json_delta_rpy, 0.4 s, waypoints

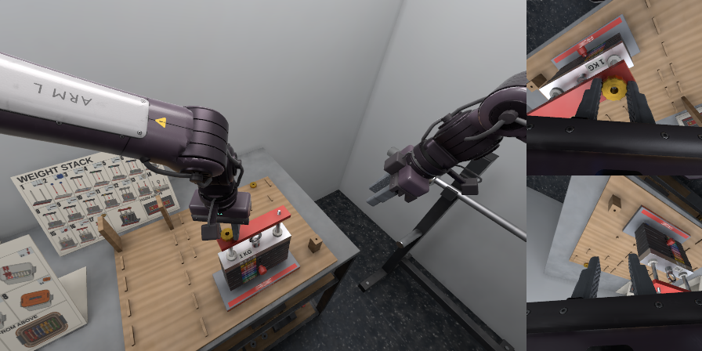R 470 -295 355, 22 33 -92, -87 49 -3, 34. L 420 53 308, 0 0 -100, 16 99 0, 30. Base. Camera 138 -9 760, 71 -5 -70, -7 -100 0

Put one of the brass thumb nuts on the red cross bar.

{"right": {"position": {"x": -0.4, "y": 0.0, "z": 0.1}, "rotation": {"roll": -0.1, "pitch": 0.0, "yaw": 0.0}}, "left": {"position": {"x": -0.7, "y": 0.7, "z": 0.3}, "rotation": {"roll": -0.1, "pitch": 0.1, "yaw": -54.3}, "grip": 0.00}, "base": {"forward": 0.0, "left": 0.1, "turn_left": 0.0}}
